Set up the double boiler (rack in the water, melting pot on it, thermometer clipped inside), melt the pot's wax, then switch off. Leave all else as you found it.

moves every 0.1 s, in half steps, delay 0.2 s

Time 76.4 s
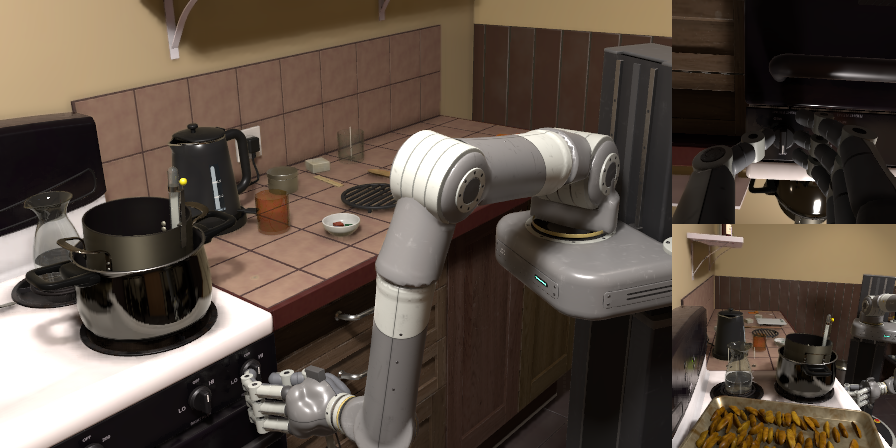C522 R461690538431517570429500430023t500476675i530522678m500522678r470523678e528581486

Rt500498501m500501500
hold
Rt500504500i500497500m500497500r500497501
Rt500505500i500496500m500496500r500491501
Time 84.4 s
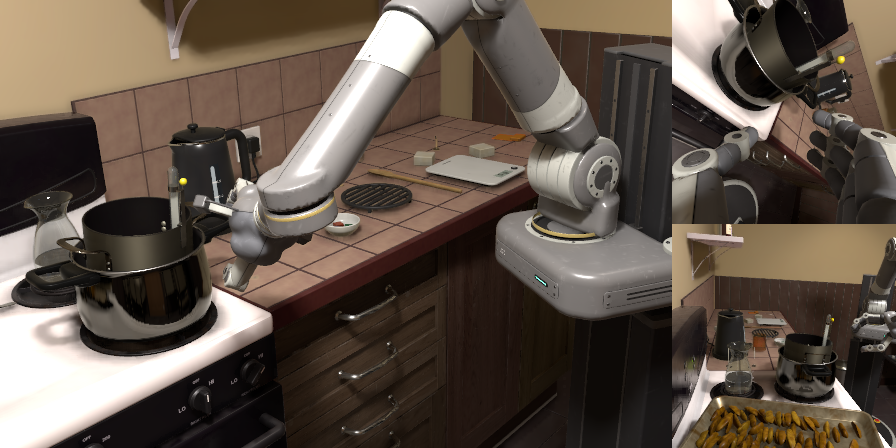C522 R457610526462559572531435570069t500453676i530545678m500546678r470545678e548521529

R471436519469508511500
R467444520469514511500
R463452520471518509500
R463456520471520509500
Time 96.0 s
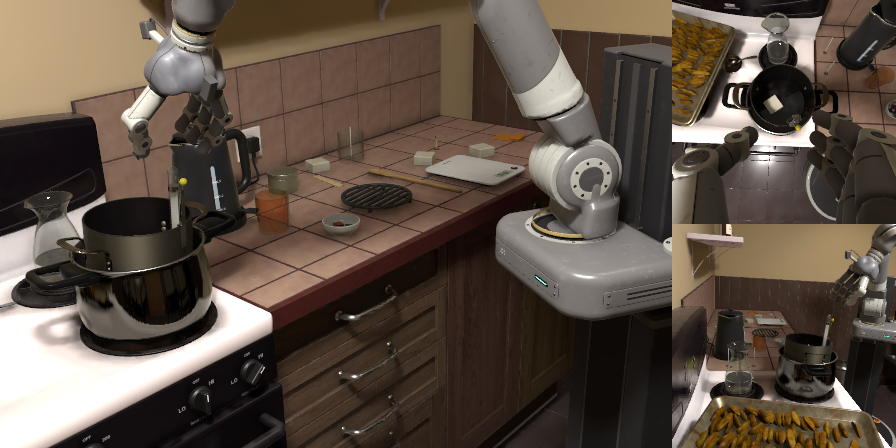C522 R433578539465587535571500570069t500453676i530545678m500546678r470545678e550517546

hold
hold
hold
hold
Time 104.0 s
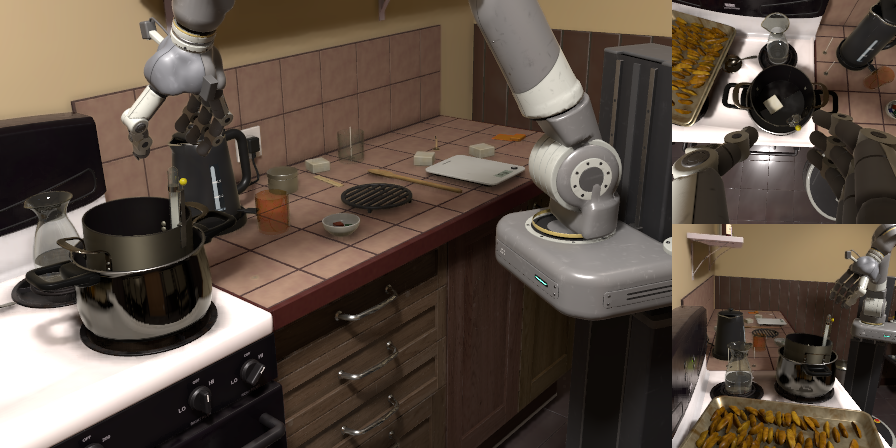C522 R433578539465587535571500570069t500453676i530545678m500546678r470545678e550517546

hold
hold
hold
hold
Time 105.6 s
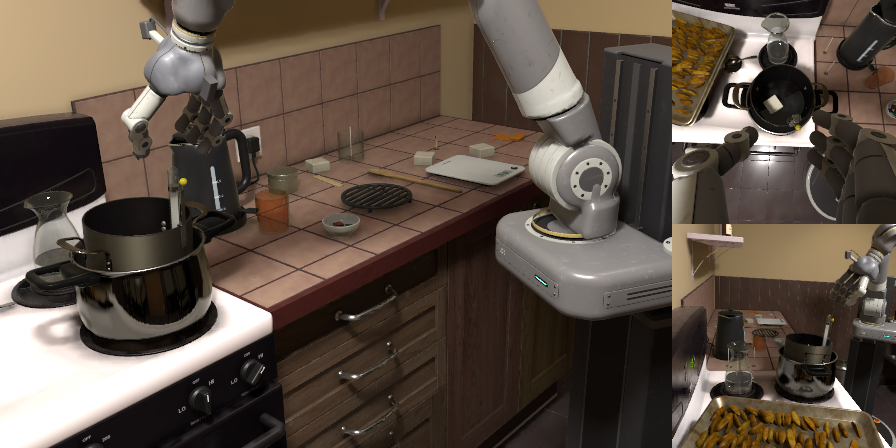C522 R433578539465587535571500570069t500453676i530545678m500546678r470545678e550517546

hold
hold
hold
hold
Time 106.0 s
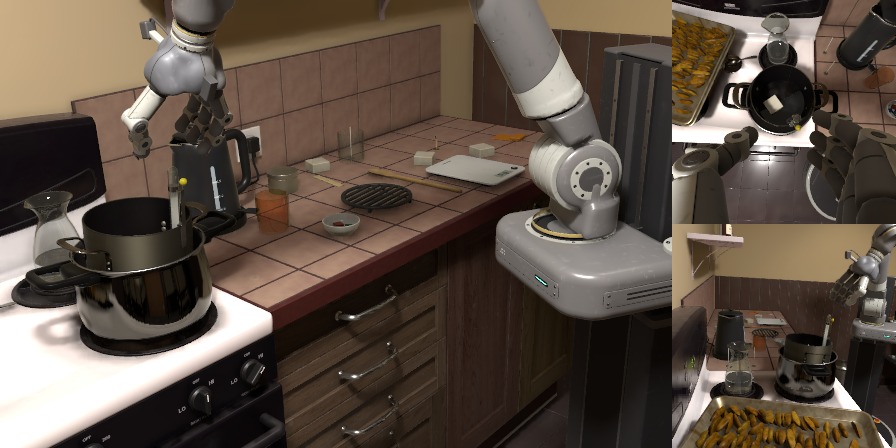C522 R433578539465587535571500570069t500453676i530545678m500546678r470545678e550517546

hold
hold
hold
hold
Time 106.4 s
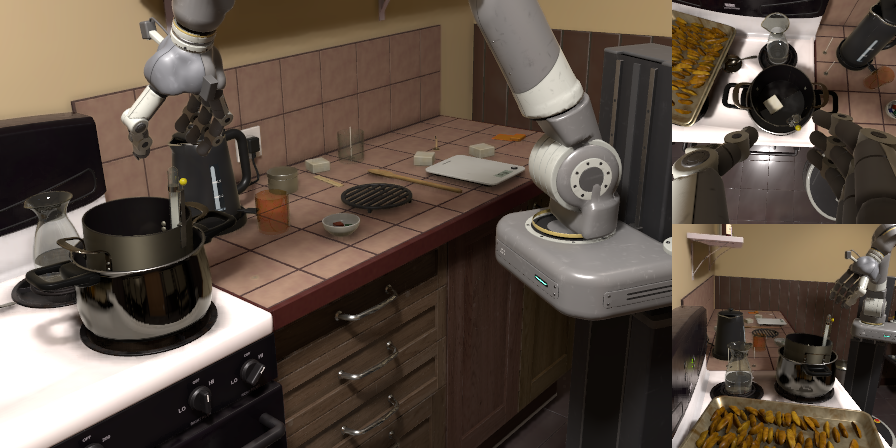C522 R433578539465587535571500570069t500453676i530545678m500546678r470545678e550517546

hold
hold
hold
hold
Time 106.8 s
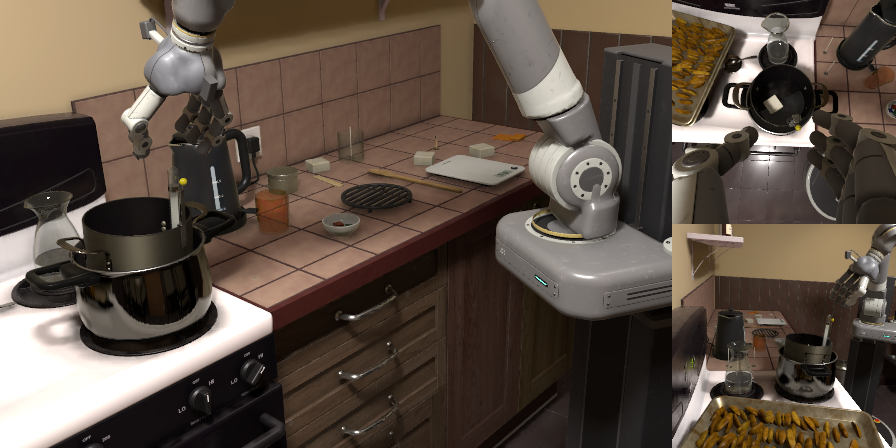C522 R433578539465587535571500570069t500453676i530545678m500546678r470545678e550517546

hold
hold
hold
hold
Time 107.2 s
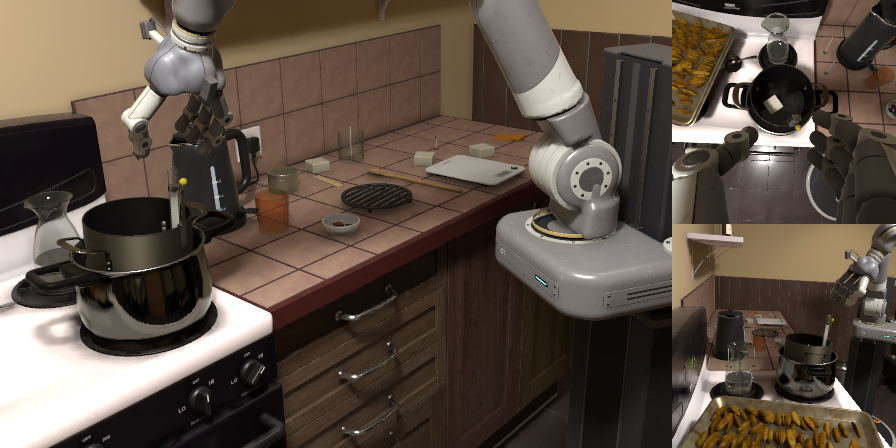C522 R433578539465587535571500570069t500453676i530545678m500546678r470545678e550517546

hold
hold
hold
hold
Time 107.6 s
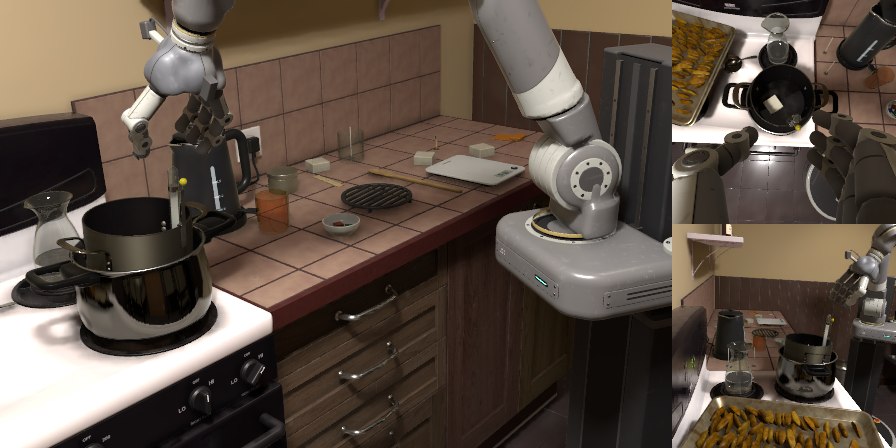C522 R433578539465587535571500570069t500453676i530545678m500546678r470545678e550517546

hold
hold
hold
hold
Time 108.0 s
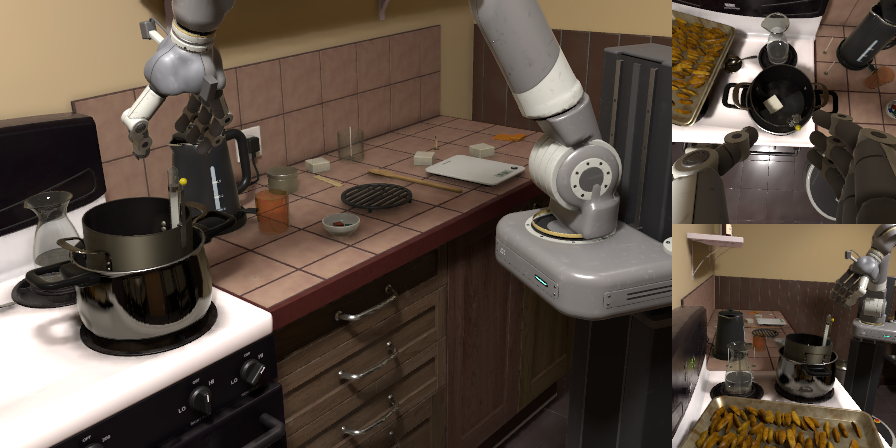C522 R433578539465587535571500570069t500453676i530545678m500546678r470545678e550517546

hold
hold
hold
hold
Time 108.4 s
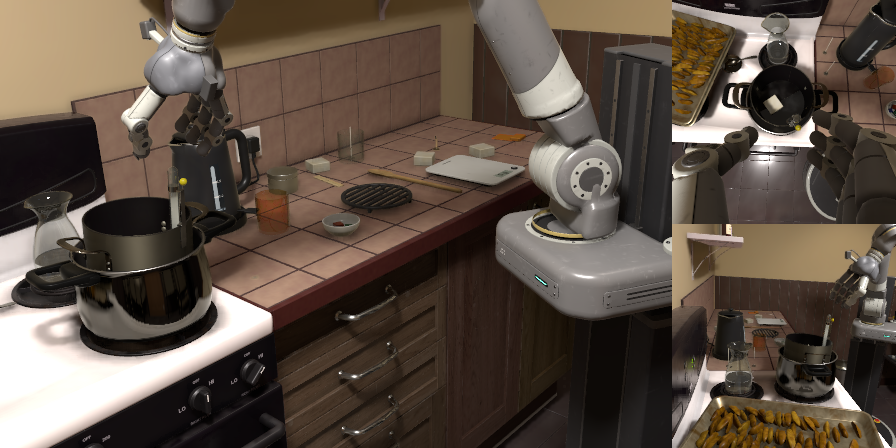C522 R433578539465587535571500570069t500453676i530545678m500546678r470545678e550517546

hold
hold
hold
hold
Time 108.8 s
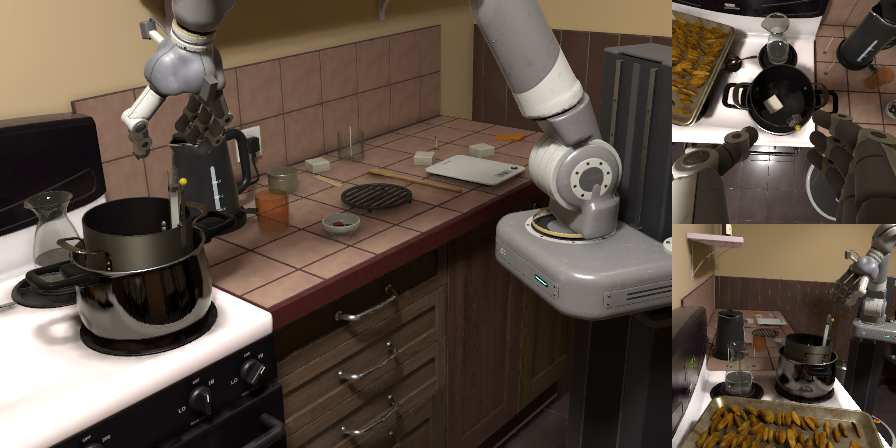C522 R433578539465587535571500570069t500453676i530545678m500546678r470545678e550517546

hold
hold
hold
hold
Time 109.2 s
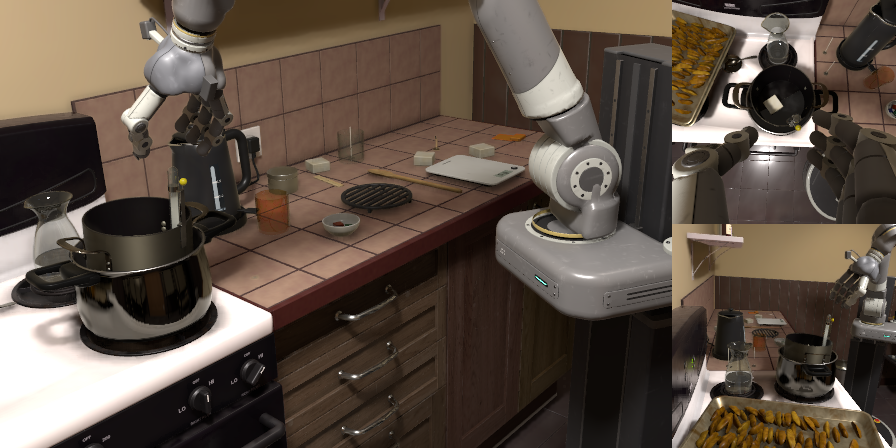C522 R433578539465587535571500570069t500453676i530545678m500546678r470545678e550517546

hold
hold
hold
hold
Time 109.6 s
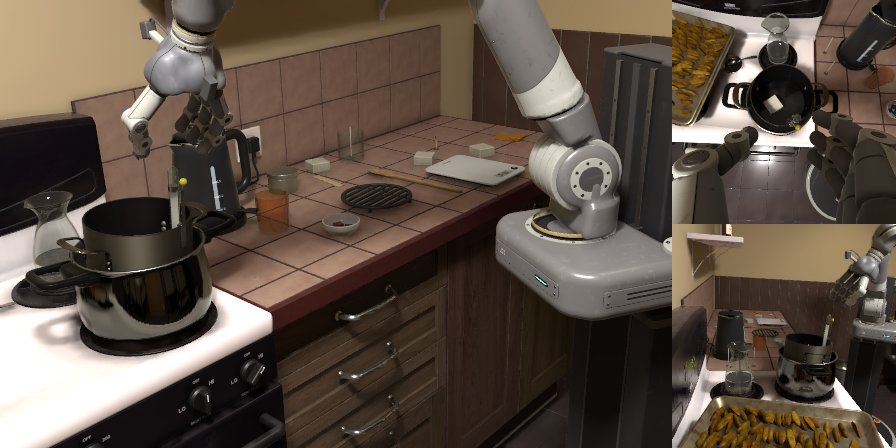C522 R433578539465587535571500570069t500453676i530545678m500546678r470545678e550517546

hold
hold
hold
hold
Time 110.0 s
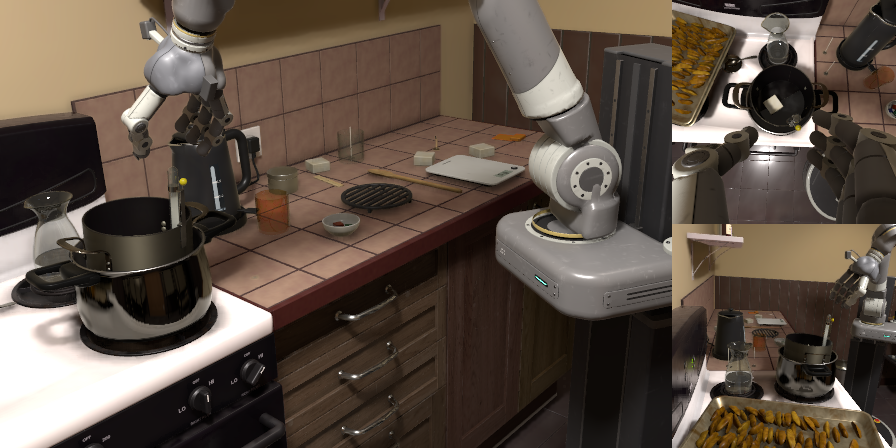C522 R433578539465587535571500570069t500453676i530545678m500546678r470545678e550517546

hold
hold
hold
hold
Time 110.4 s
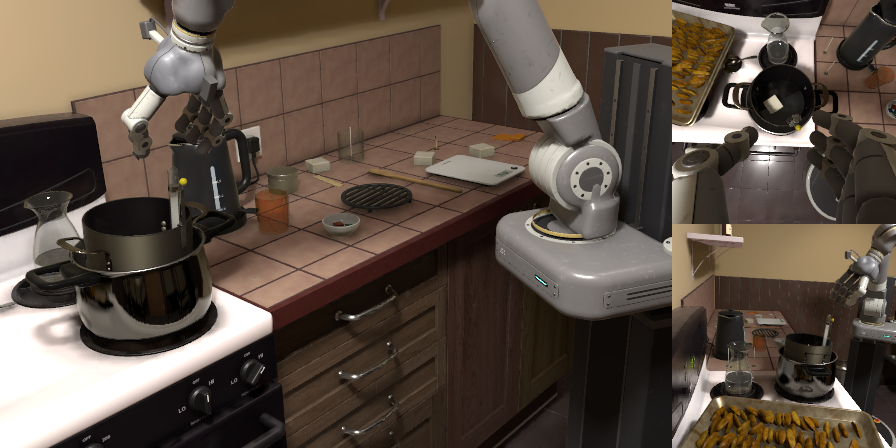C522 R433578539465587535571500570069t500453676i530545678m500546678r470545678e550517546

hold
hold
hold
hold
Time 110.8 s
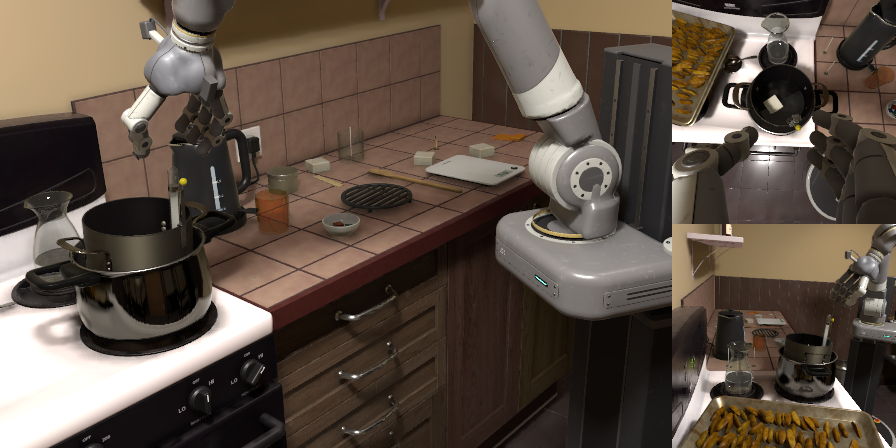C522 R433578539465587535571500570069t500453676i530545678m500546678r470545678e550517546

hold
hold
hold
hold
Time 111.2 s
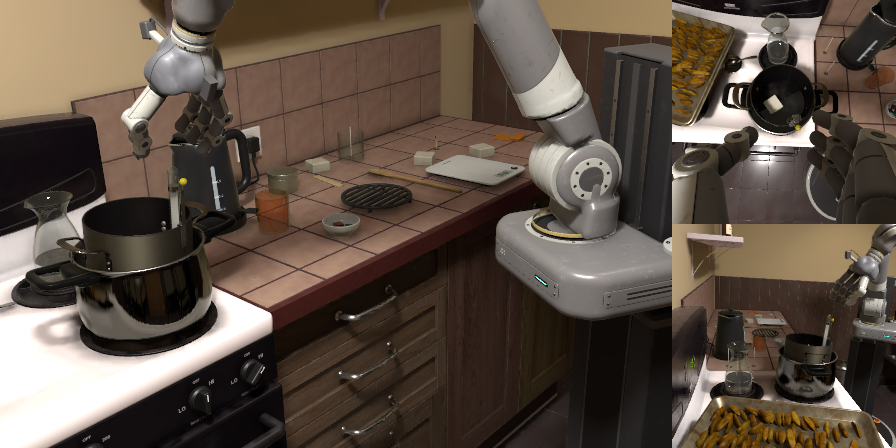C522 R433578539465587535571500570069t500453676i530545678m500546678r470545678e550517546

hold
hold
hold
hold
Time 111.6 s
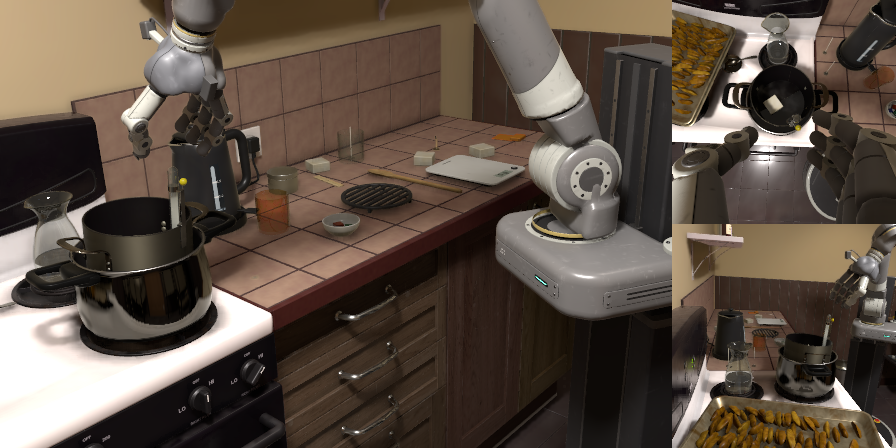C522 R433578539465587535571500570069t500453676i530545678m500546678r470545678e550517546

hold
hold
hold
hold
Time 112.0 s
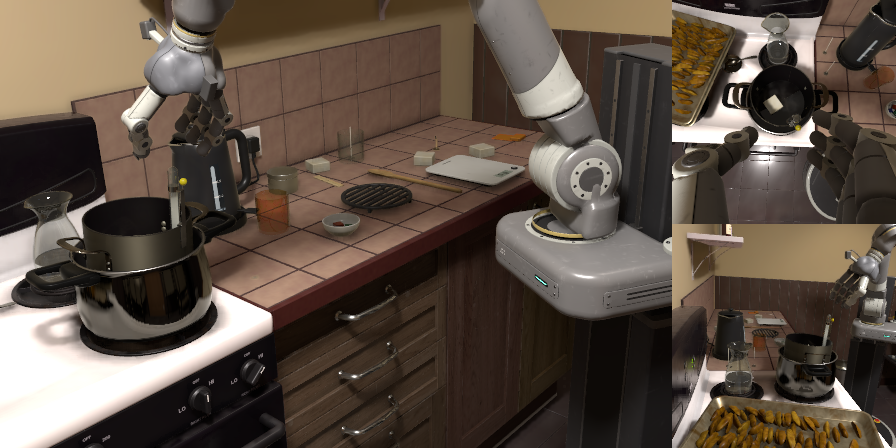C522 R433578539465587535571500570069t500453676i530545678m500546678r470545678e550517546

hold
hold
hold
hold
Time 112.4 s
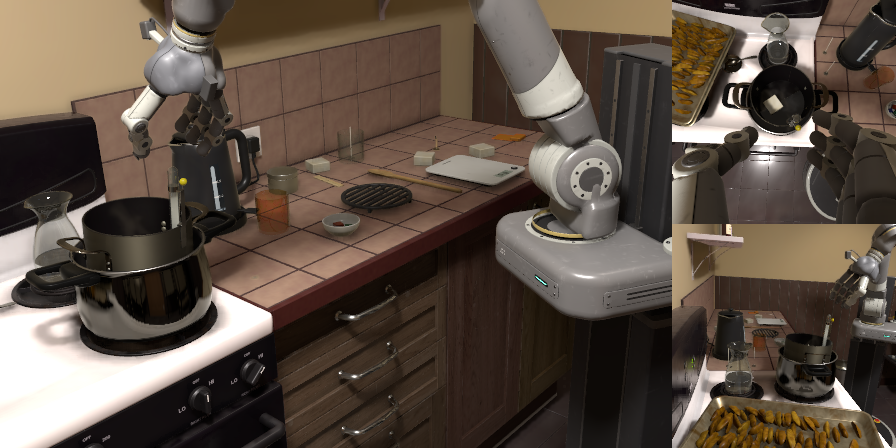C522 R433578539465587535571500570069t500453676i530545678m500546678r470545678e550517546

hold
hold
hold
hold
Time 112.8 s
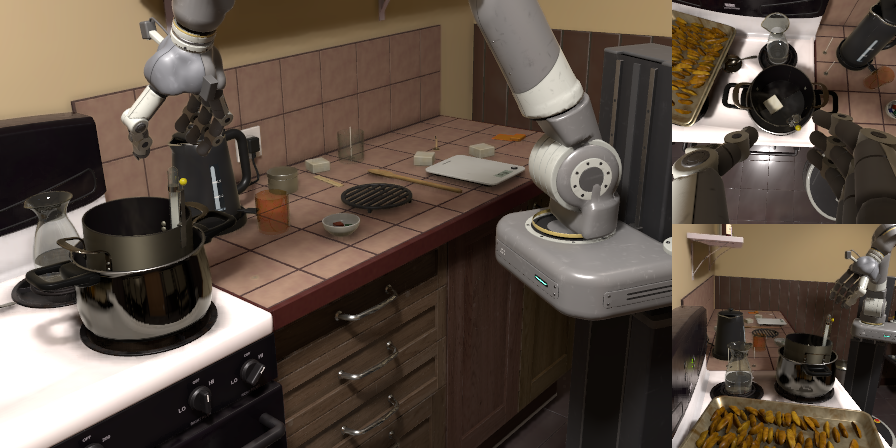C522 R433578539465587535571500570069t500453676i530545678m500546678r470545678e550517546

hold
hold
hold
hold
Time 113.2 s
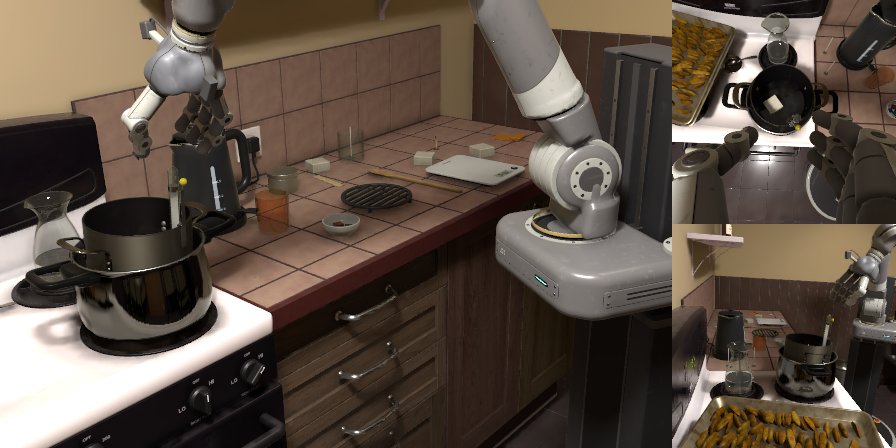C522 R433578539465587535571500570069t500453676i530545678m500546678r470545678e550517546

hold
hold
hold
hold
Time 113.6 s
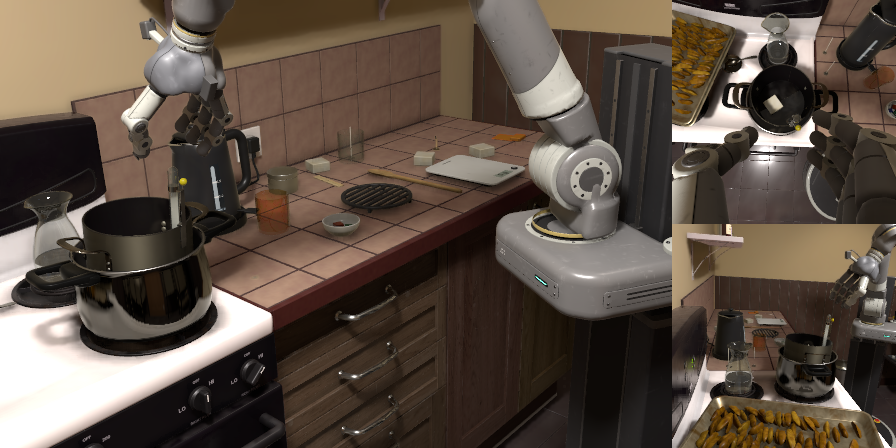C522 R433578539465587535571500570069t500453676i530545678m500546678r470545678e550517546

hold
hold
hold
hold
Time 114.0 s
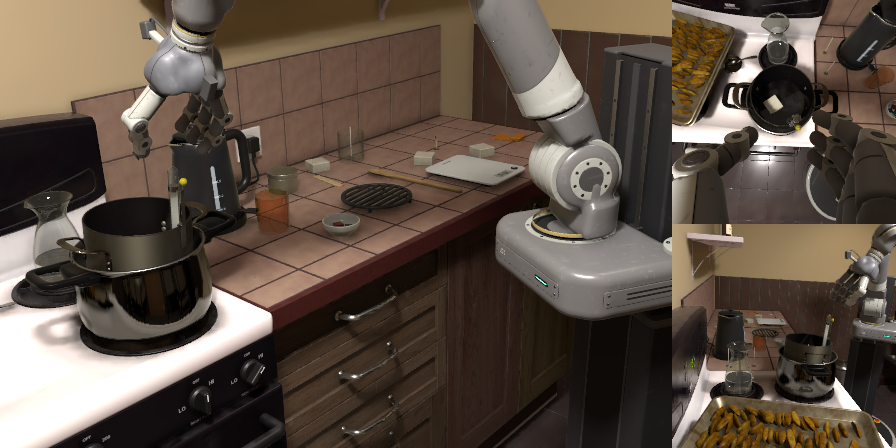C522 R433578539465587535571500570069t500453676i530545678m500546678r470545678e550517546

hold
hold
hold
hold
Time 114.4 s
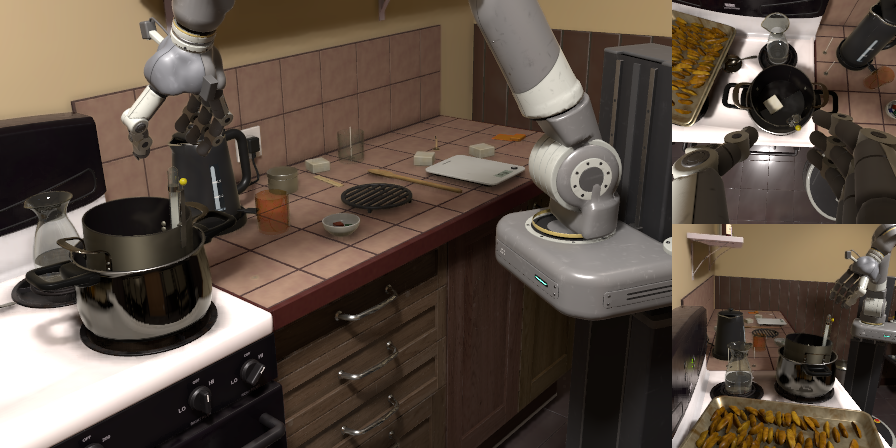C522 R433578539465587535571500570069t500453676i530545678m500546678r470545678e550517546

hold
hold
hold
hold
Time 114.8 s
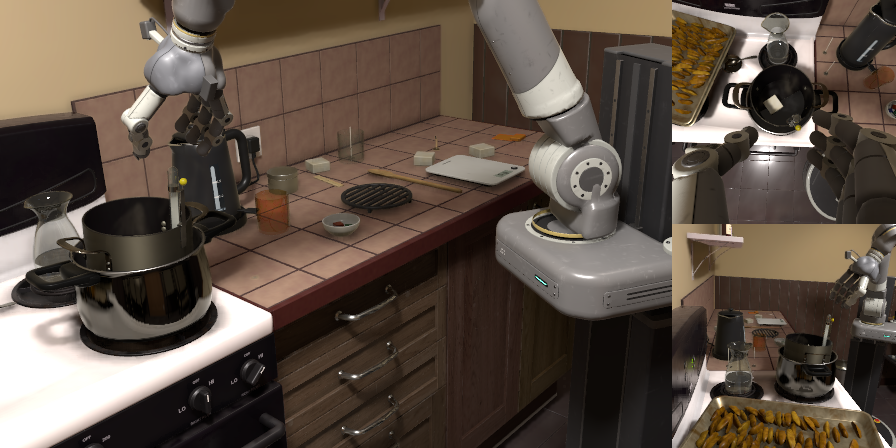C522 R433578539465587535571500570069t500453676i530545678m500546678r470545678e550517546

hold
hold
hold
hold
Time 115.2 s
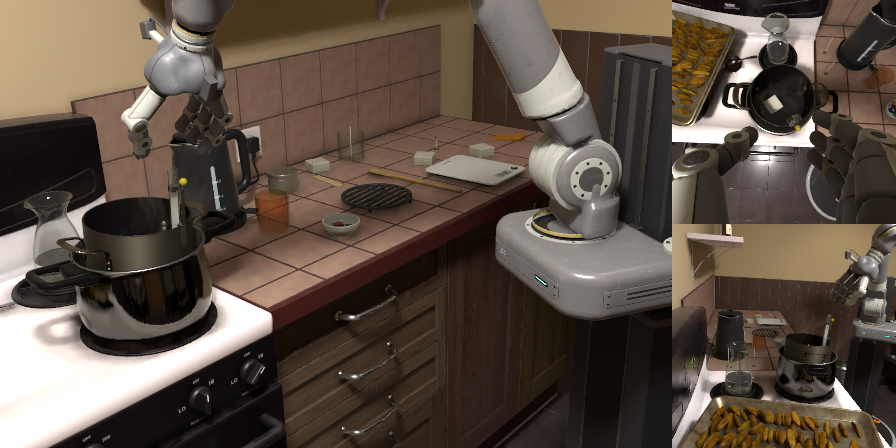C522 R433578539465587535571500570069t500453676i530545678m500546678r470545678e550517546

hold
hold
hold
hold
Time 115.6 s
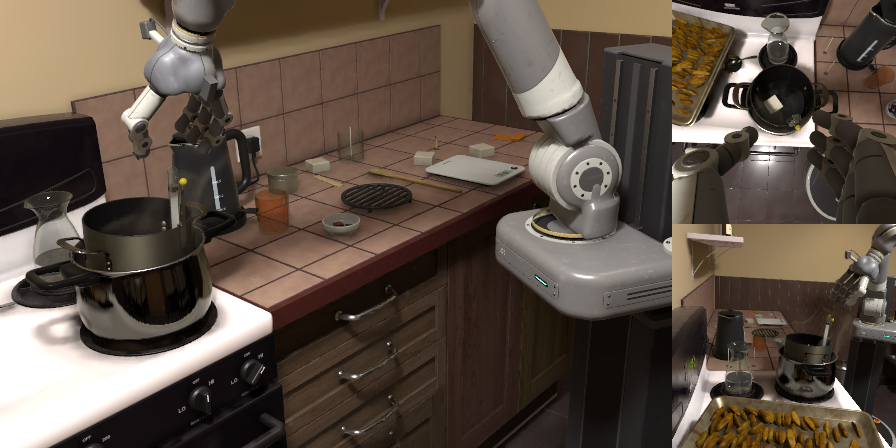C522 R433578539465587535571500570069t500453676i530545678m500546678r470545678e550517546

hold
hold
hold
hold
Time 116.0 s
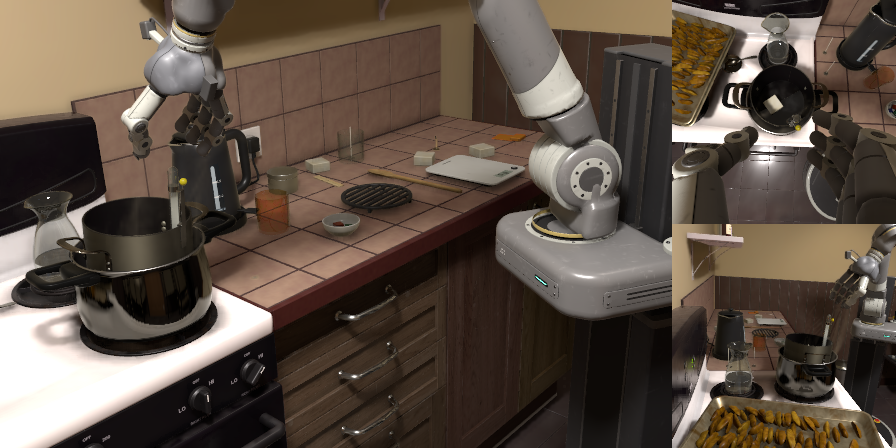C522 R433578539465587535571500570069t500453676i530545678m500546678r470545678e550517546

hold
hold
hold
hold
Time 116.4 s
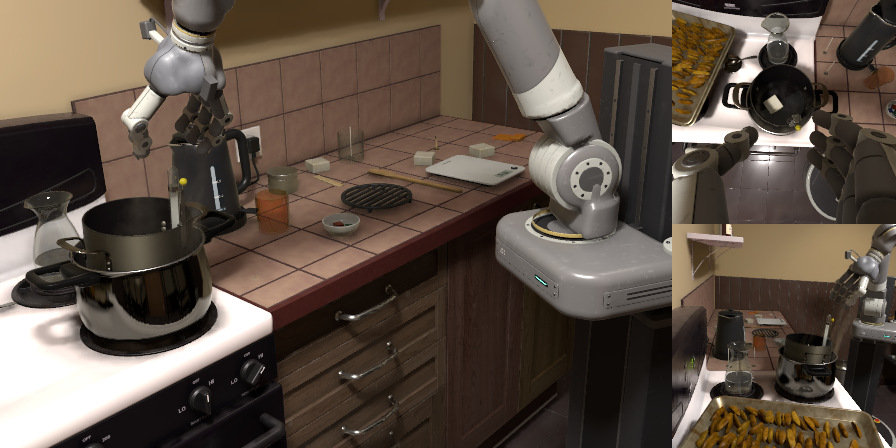C522 R433578539465587535571500570069t500453676i530545678m500546678r470545678e550517546

hold
hold
hold
hold
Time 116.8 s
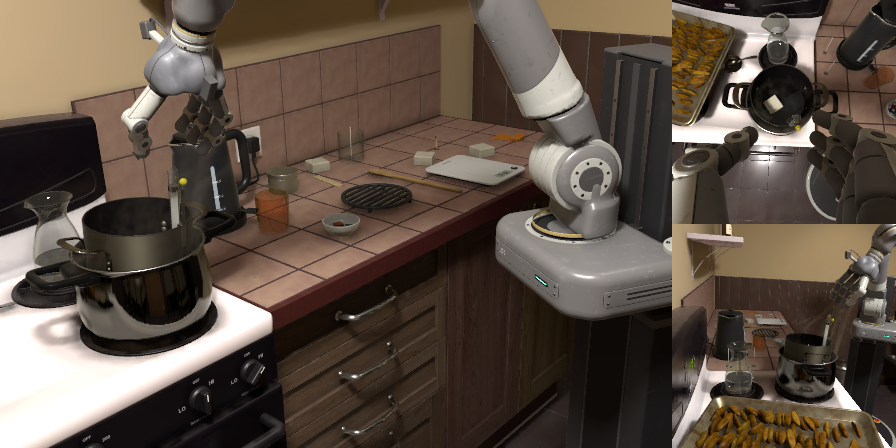C522 R433578539465587535571500570069t500453676i530545678m500546678r470545678e550517546

hold
hold
hold
hold
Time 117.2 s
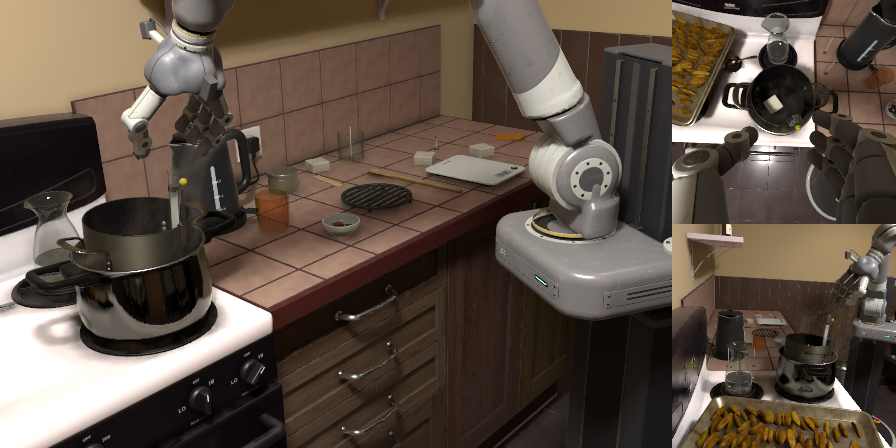C522 R433578539465587535571500570069t500453676i530545678m500546678r470545678e550517546

hold
hold
hold
hold
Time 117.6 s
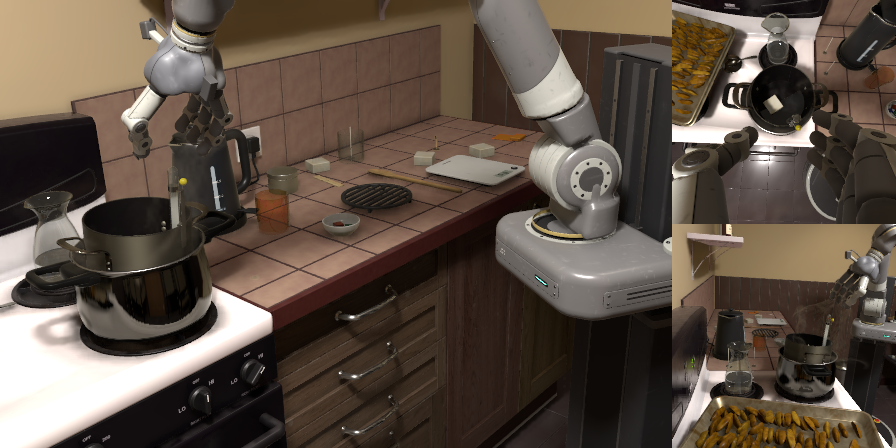C522 R433578539465587535571500570069t500453676i530545678m500546678r470545678e550517546

hold
hold
hold
hold
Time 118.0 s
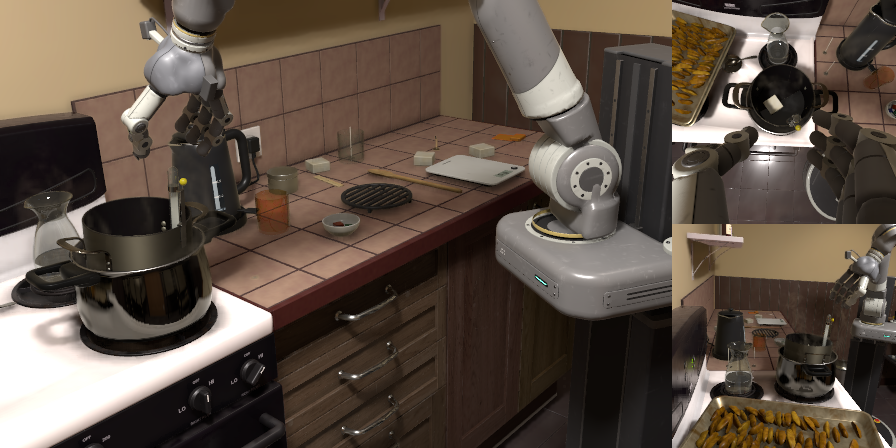C522 R433578539465587535571500570069t500453676i530545678m500546678r470545678e550517546

hold
hold
hold
hold
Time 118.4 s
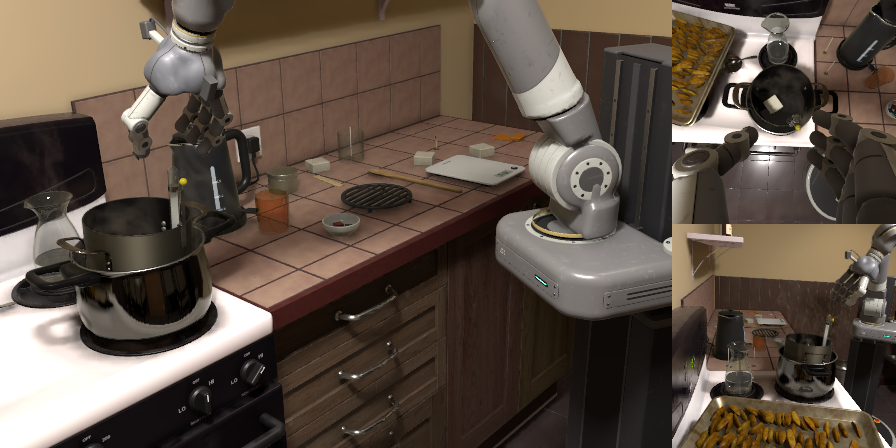C522 R433578539465587535571500570069t500453676i530545678m500546678r470545678e550517546

hold
hold
hold
hold
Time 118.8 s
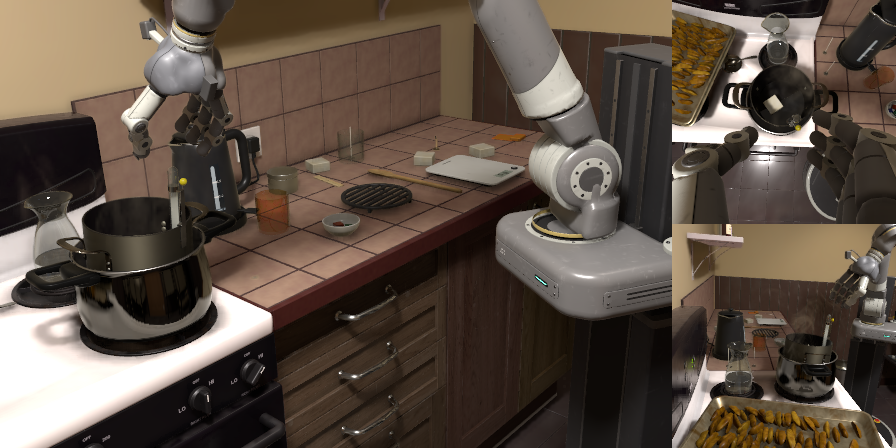C522 R433578539465587535571500570069t500453676i530545678m500546678r470545678e550517546

hold
hold
hold
hold
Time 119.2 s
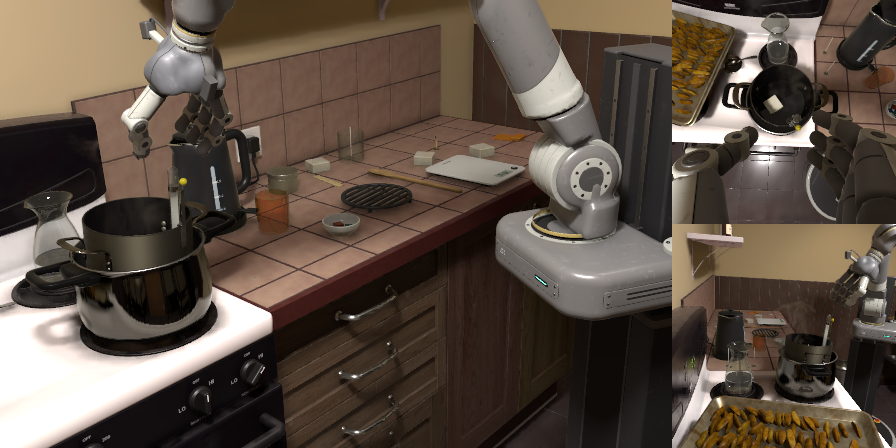C522 R433578539465587535571500570069t500453676i530545678m500546678r470545678e550517546

hold
hold
hold
hold
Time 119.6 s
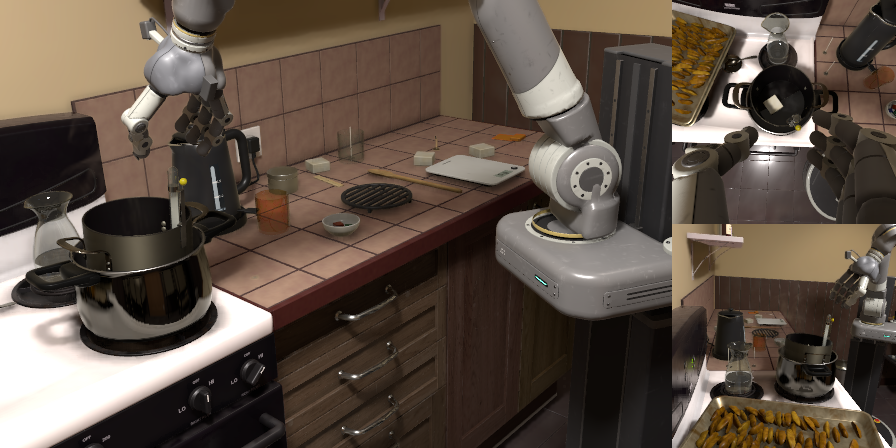C522 R433578539465587535571500570069t500453676i530545678m500546678r470545678e550517546

hold
hold
hold
hold
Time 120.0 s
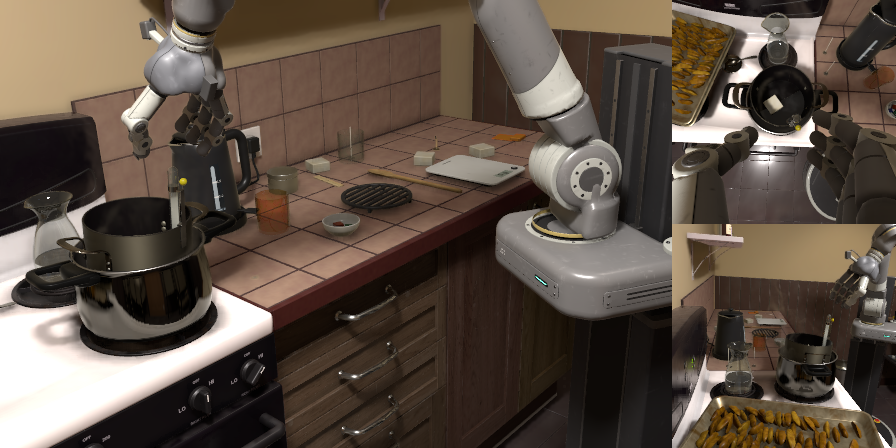C522 R433578539465587535571500570069t500453676i530545678m500546678r470545678e550517546

hold
hold
hold
hold
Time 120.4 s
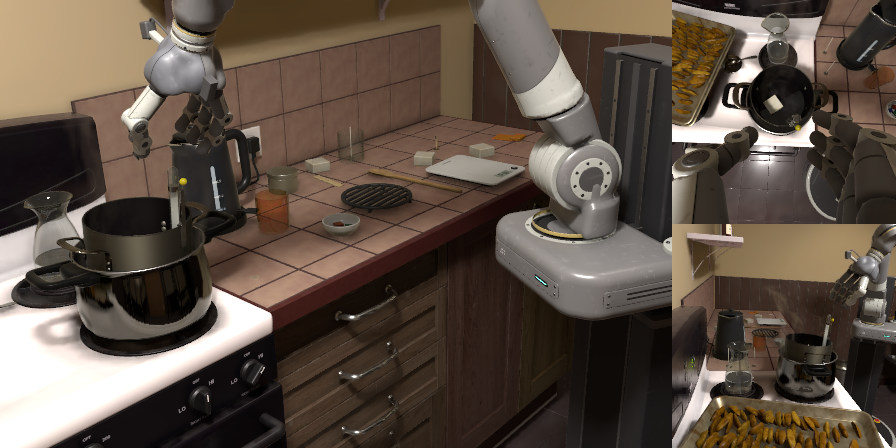C522 R433578539465587535571500570069t500453676i530545678m500546678r470545678e550517546

hold
hold
hold
hold
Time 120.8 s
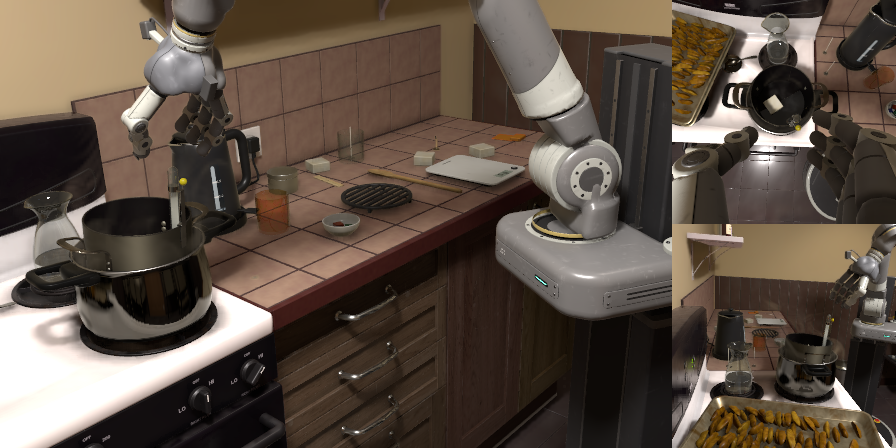C522 R433578539465587535571500570069t500453676i530545678m500546678r470545678e550517546

hold
hold
hold
hold
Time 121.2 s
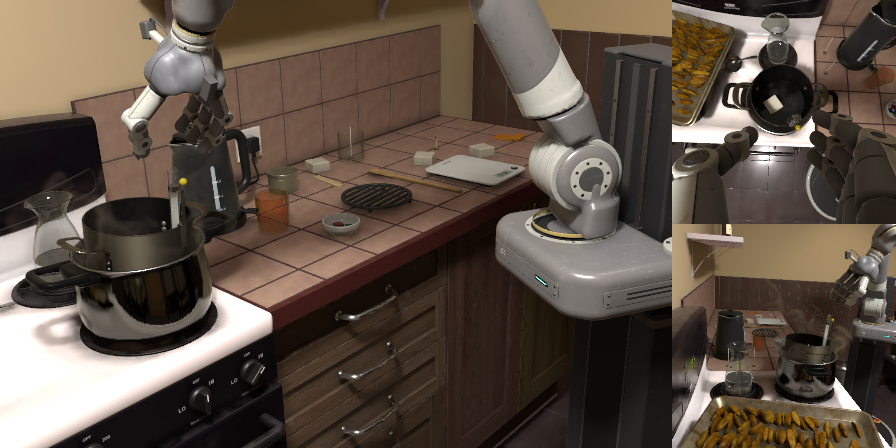C522 R433578539465587535571500570069t500453676i530545678m500546678r470545678e550517546

hold
hold
hold
hold
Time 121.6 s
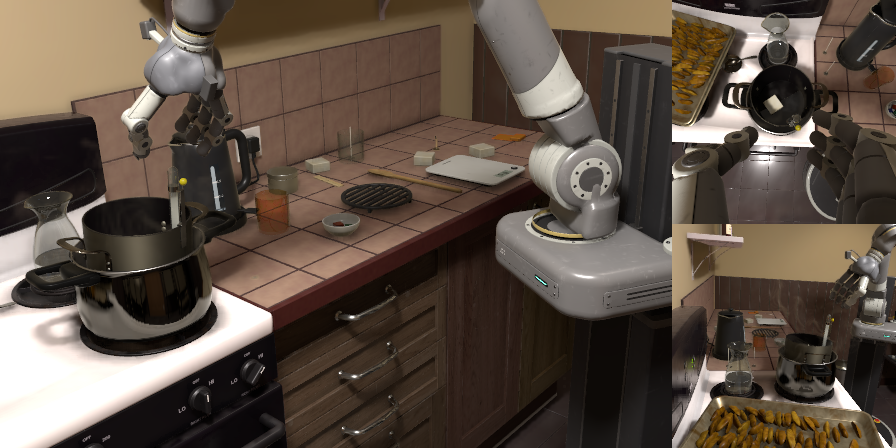C522 R433578539465587535571500570069t500453676i530545678m500546678r470545678e550517546

hold
hold
hold
hold
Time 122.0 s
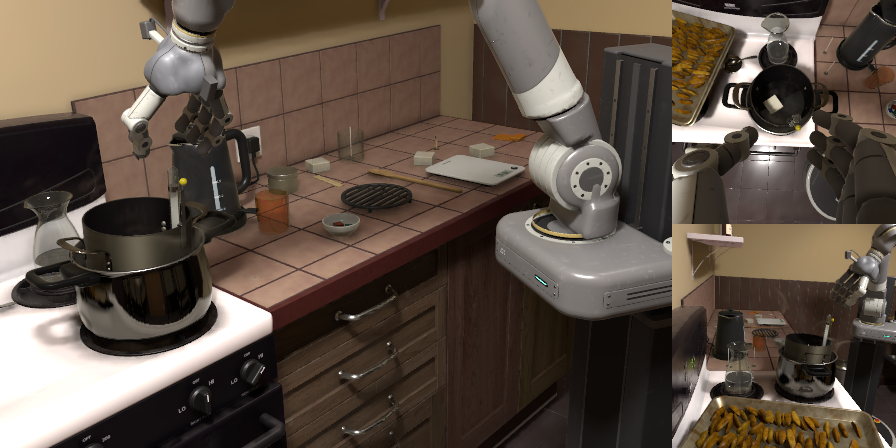C522 R433578539465587535571500570069t500453676i530545678m500546678r470545678e550517546

hold
hold
hold
hold
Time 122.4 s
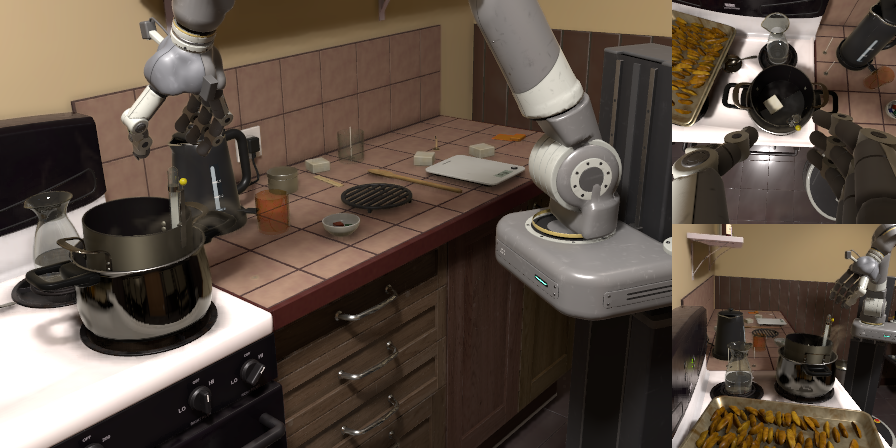C522 R433578539465587535571500570069t500453676i530545678m500546678r470545678e550517546

hold
hold
hold
hold
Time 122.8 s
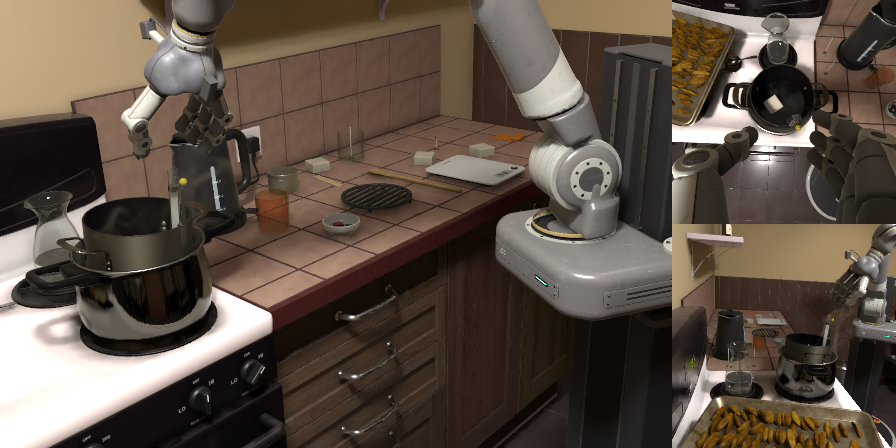C522 R433578539465587535571500570069t500453676i530545678m500546678r470545678e550517546

hold
hold
hold
hold
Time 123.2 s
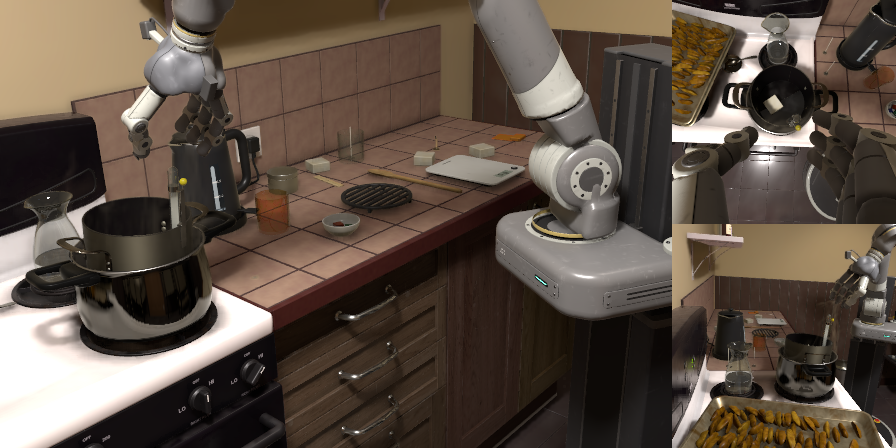C522 R433578539465587535571500570069t500453676i530545678m500546678r470545678e550517546

hold
hold
hold
hold
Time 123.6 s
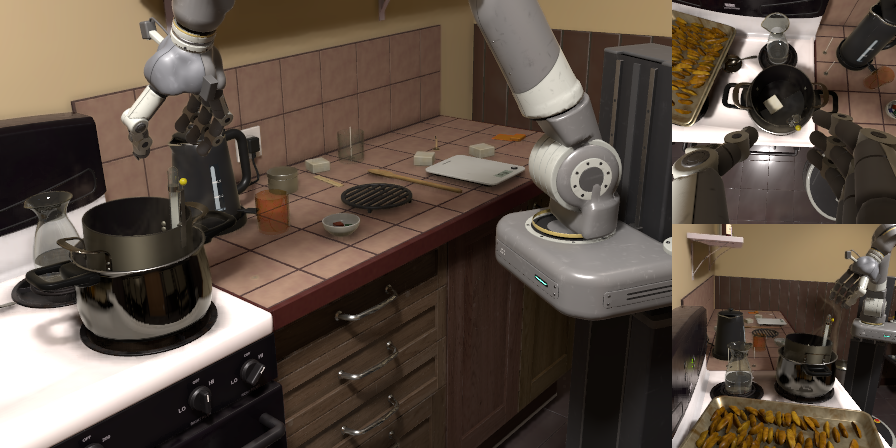C522 R433578539465587535571500570069t500453676i530545678m500546678r470545678e550517546

hold
hold
hold
hold
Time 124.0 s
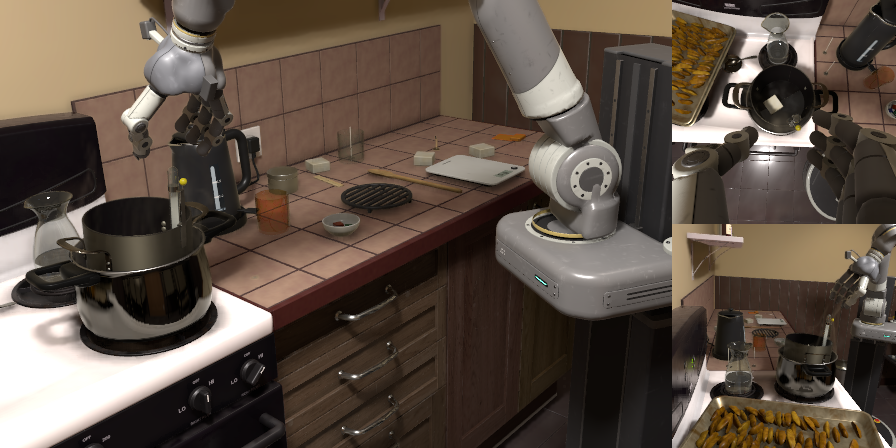C522 R433578539465587535571500570069t500453676i530545678m500546678r470545678e550517546

hold
hold
hold
hold
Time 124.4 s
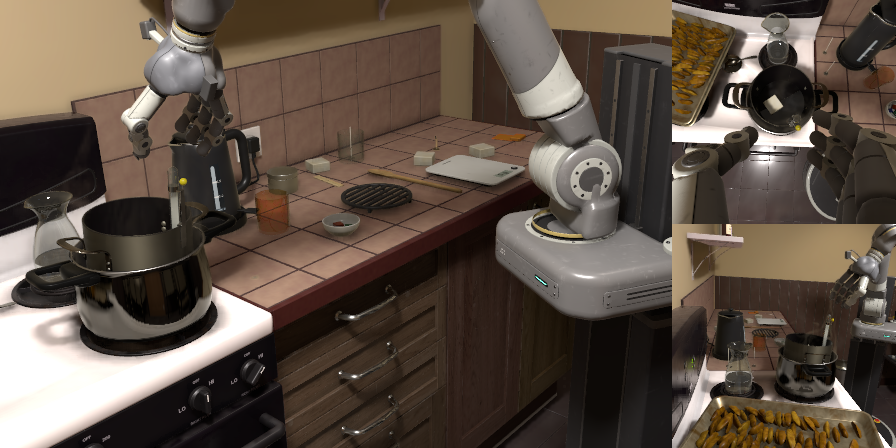C522 R433578539465587535571500570069t500453676i530545678m500546678r470545678e550517546

hold
hold
hold
hold
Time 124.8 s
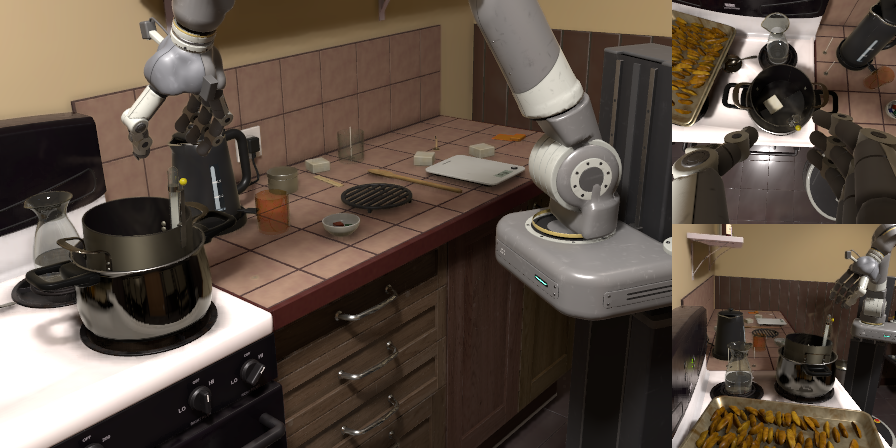C522 R433578539465587535571500570069t500453676i530545678m500546678r470545678e550517546

hold
hold
hold
hold
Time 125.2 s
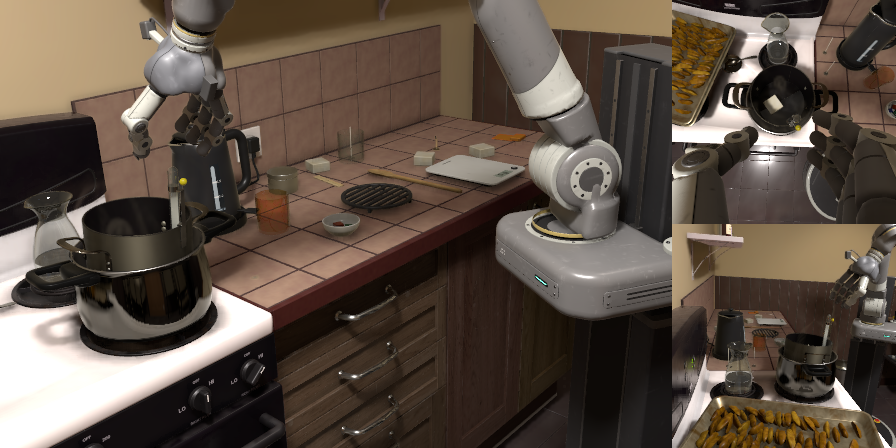C522 R433578539465587535571500570069t500453676i530545678m500546678r470545678e550517546

hold
hold
hold
hold
